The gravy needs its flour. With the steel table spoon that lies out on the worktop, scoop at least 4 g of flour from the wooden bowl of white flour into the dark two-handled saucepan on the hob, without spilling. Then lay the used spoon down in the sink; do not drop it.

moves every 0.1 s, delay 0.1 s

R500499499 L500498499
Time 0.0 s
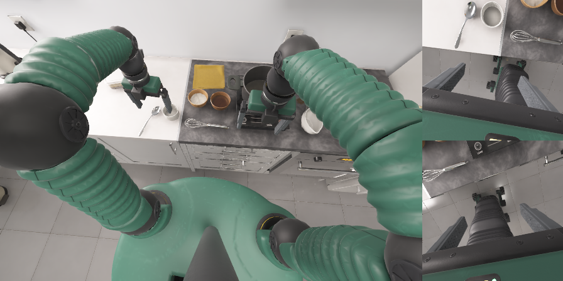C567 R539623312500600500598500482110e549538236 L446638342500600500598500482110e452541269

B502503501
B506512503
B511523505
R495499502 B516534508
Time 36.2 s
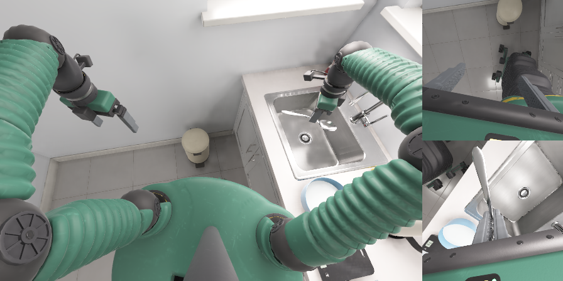C567 R601643332516598492543501591007e578551264 L426619312500600500598500482110e453539239

B531510500
B526509500
B521508500
B516506500
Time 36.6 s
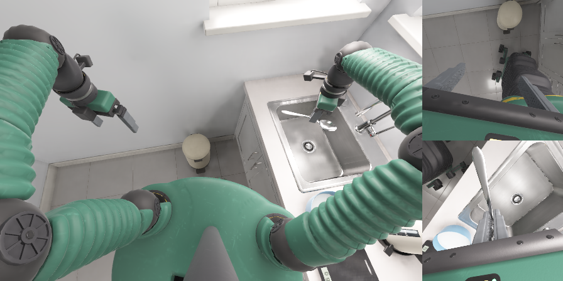C567 R601643332516598492543501590007e578551263 L426619311500600500598500482110e454539238

B512504500
B507502500
hold
hold
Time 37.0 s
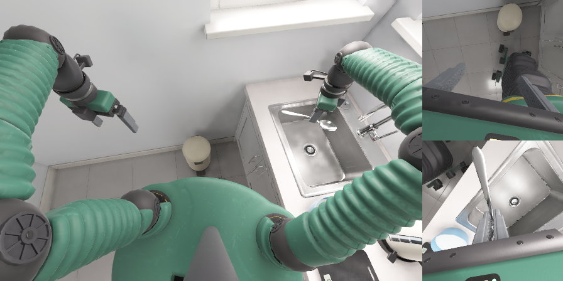C567 R601643332516598492543501590007e578551263 L426619311500600500598500482110e454539238

hold
hold
hold
hold
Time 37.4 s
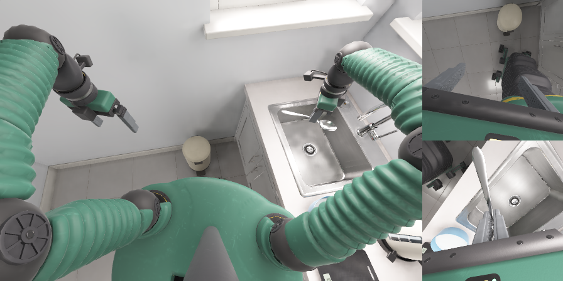C567 R601643333515598492543500591007e578551265 L426618312500600500598500482110e453539240

hold
hold
R508504495
R518511491
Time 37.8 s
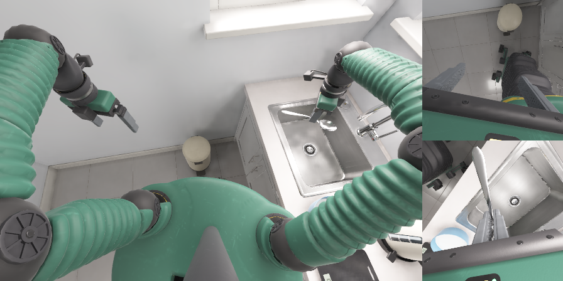C567 R602644332516598492542500591007e579552264 L426619312500600500598500482110e453539240

R528518486
R535522483
R540525480
R541526479
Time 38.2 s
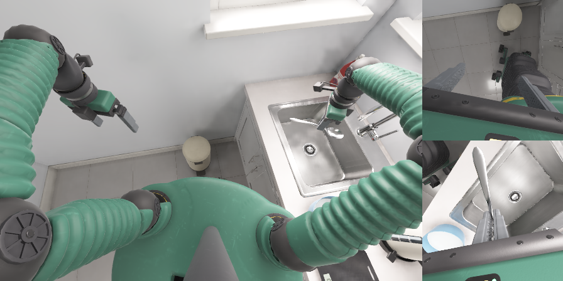C567 R616654326515599492543501590007e585554263 L426619312500600500598500482110e453539239

R541526479
R540526479
R538528481
R536530483
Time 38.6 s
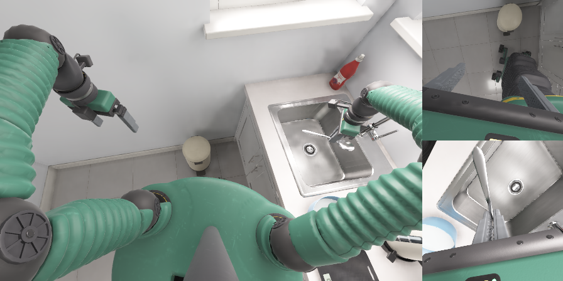C567 R633666318515599492543501591007e593559262 L426618312500600500598500482110e453539240

R532533484
R528536486
R524539489
R521540492
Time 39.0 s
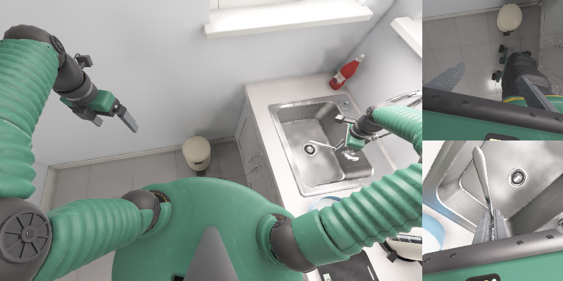C567 R645682312515599492543501590007e602568264 L426618312500600500598500482110e453539240

R516541494e519528506
R511542496
R507543499
R503543501
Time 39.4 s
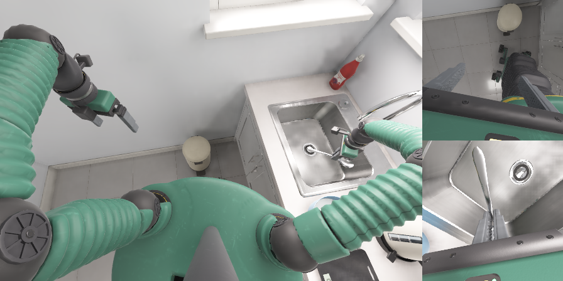C567 R651701310515599492543501591007e609581267 L426618312500600500598500482110e453539240

R500542502
R498542504
R498542504
R498542504
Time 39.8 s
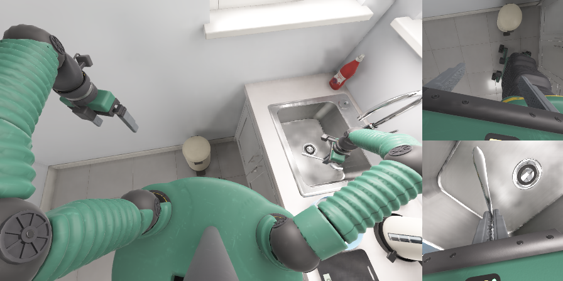C567 R651720312515599492543501590007e612594273 L426618312500600500598500482110e453539240

R498540504
R498538504
R498530503
R498521502
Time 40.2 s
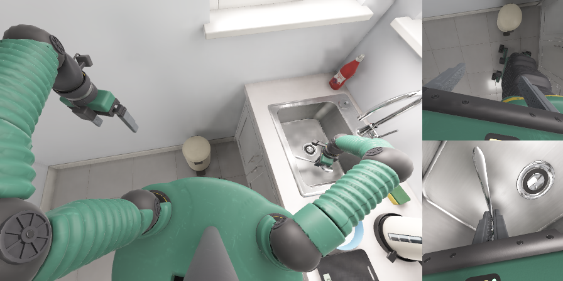C567 R651736313515599492543501590007e613609277 L426618312500600500598500482110e453539239

R498509502
hold
hold
hold
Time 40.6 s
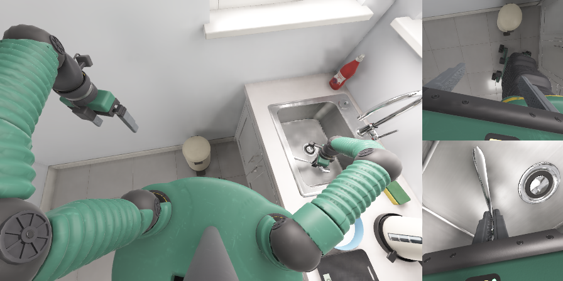C567 R651739313516598492543500591007e612611277 L426618312500600500598500482110e453539239

hold
hold
hold
hold
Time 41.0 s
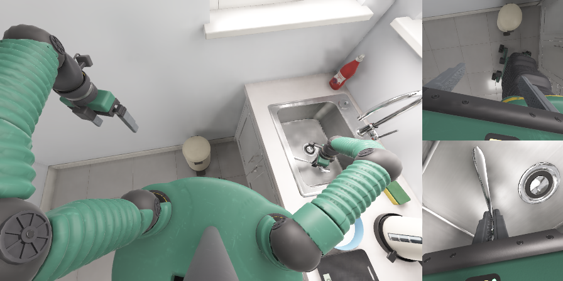C567 R651739313515598492543500591007e612611277 L426618312500600500598500482110e453539239

R499497499
hold
hold
hold
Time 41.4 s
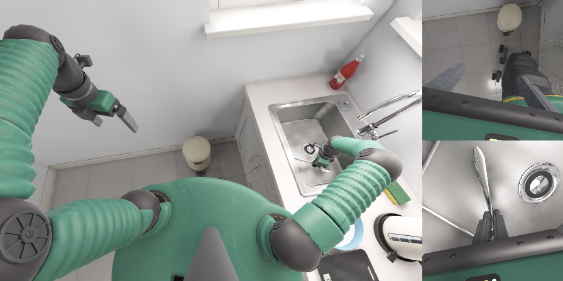C567 R651739313515598492543500590007e612611277 L426618312500600500598500482110e453539240

R499503500
R498508500501500501500
R498511499
R500510499
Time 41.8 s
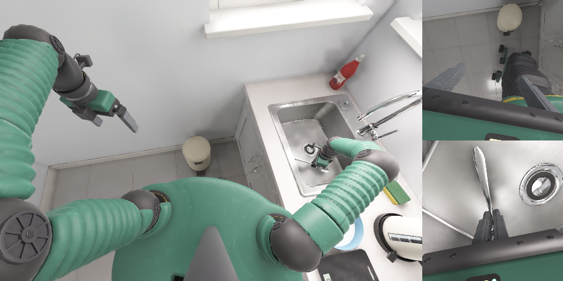C567 R651742313514599493543500590007e613614277 L426618312500600500598500482110e453539239

R499510499501500501500
R499509500
R499505499
hold
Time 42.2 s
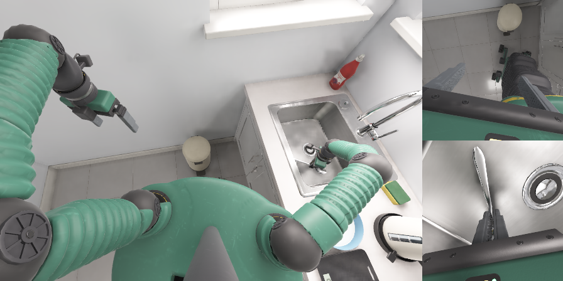C567 R651746314513599494543500590007e613618277 L426618312500600500598500482110e453539240

hold
hold
R499500499500500500528
hold
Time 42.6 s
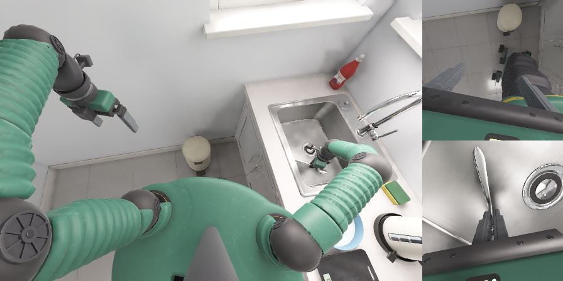C567 R651747313513599494543500590013e613618277 L426618312500600500598500482110e453539240

hold
hold
R499496499500500500503
R499486499
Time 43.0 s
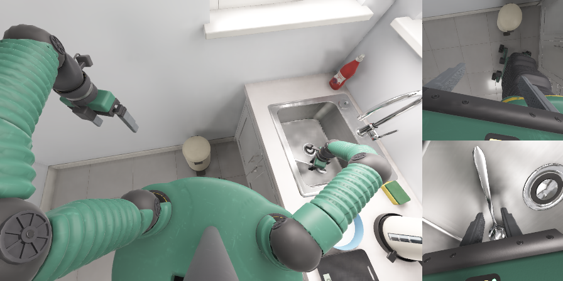C567 R651747313513599494543500590038e613618277 L426618312500600500598500482110e453539240

R499474500500500500505
R500461500
R500453499500500500506
R499447499e501460489
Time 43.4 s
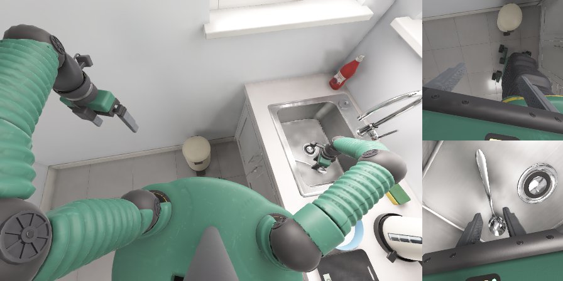C567 R651733313514599494543500590049e613605275 L426618312500600500598500482110e453539239

R498445500499500500507
R498444500
R496444499500500501506
R490446498
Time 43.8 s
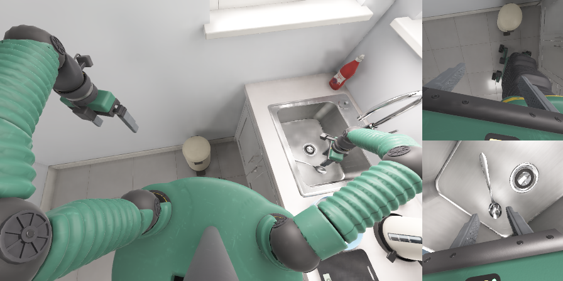C567 R651710313514599494542500591062e611588270 L426619312500600500598500482110e453539240

R481449496500500501506
R470455494
R461462493499500501505
R459470493
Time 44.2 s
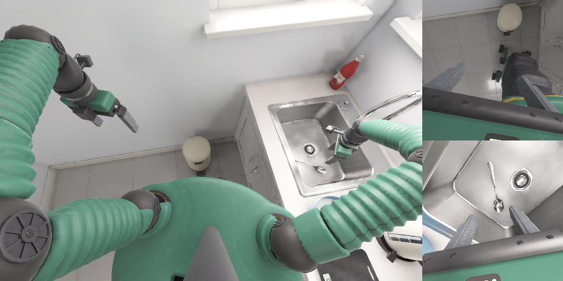C567 R640692312514599494542499591073e603571265 L426619312500600500598500482110e453539240

R462476494
R470482495
R479487496
R489493498
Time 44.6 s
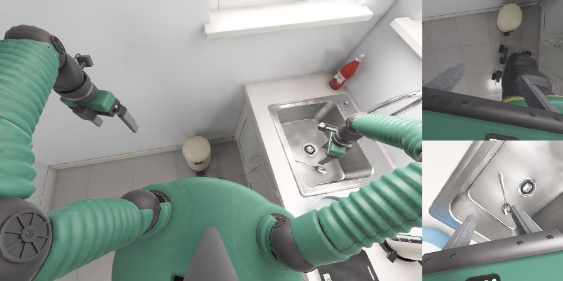C567 R628684309514599494542500591073e596562263 L426619312500600500598500482110e453539240

R496497499500500500503
hold
hold
R499498499
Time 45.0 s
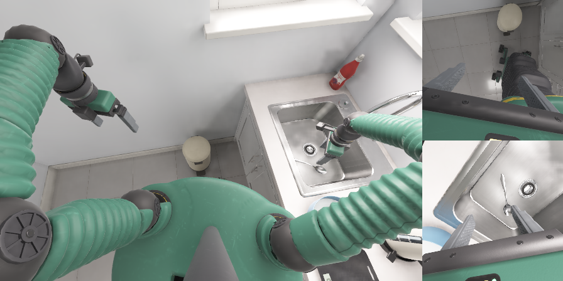C567 R627684309514599494542500591076e595561263 L426619312500600500598500482110e453539240

hold
hold
hold
hold
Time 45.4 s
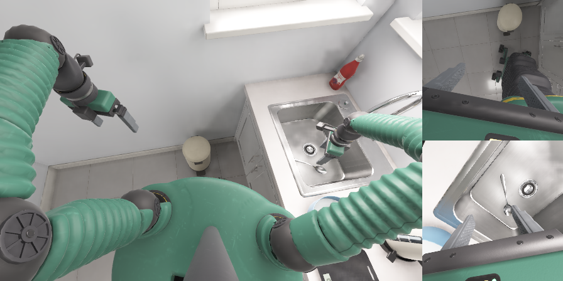C567 R627684309514599494542500591076e595561263 L426619312500600500598500482110e453539240

hold
hold
hold
hold
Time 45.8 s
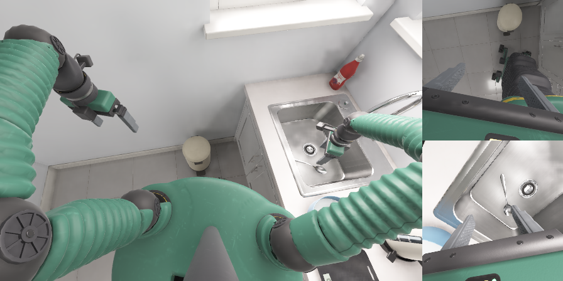C567 R627684309514599494542500591076e595561263 L426619312500600500598500482110e453539240

done
